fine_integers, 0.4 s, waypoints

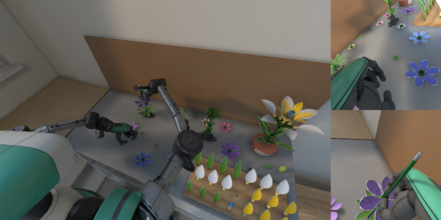R 661 -43 125, -18 25 -95, 80 60 0, 4, tips 18 33 107, 19 58 109, 6 45 65, -10 42 57, -22 42 52. L 423 -24 62, -25 -20 -95, -63 78 0, 11, tips 17 -28 106, 18 -65 108, 6 -44 74, -10 -40 66, -22 -39 60. Base. Camera 101 -352 761, 61 20 -76, 19 -98 -10
66123,-4328,12473,-12772,-25519,-2087,353,1822,3265,10699,1909,5773,10858,619,4464,6497,-1041,4236,5721,-2220,4157,5202,42263,-2384,6247,9423,-26682,1480,1129,1723,-2827,10634,1782,-6534,10799,626,-4377,7400,-985,-3991,6598,-2157,-3873,5997,0,0,0

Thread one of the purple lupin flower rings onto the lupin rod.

66114,-4358,6890,-12788,-25526,-2093,0,1803,3577,10492,1975,5281,10579,621,4462,6506,-1045,4274,5717,-2182,4158,5214,34707,-9613,5026,7307,-27241,1209,1123,1769,-2813,10633,1780,-6529,10793,625,-4390,7373,-990,-3992,6578,-2135,-3866,5998,2,3,2
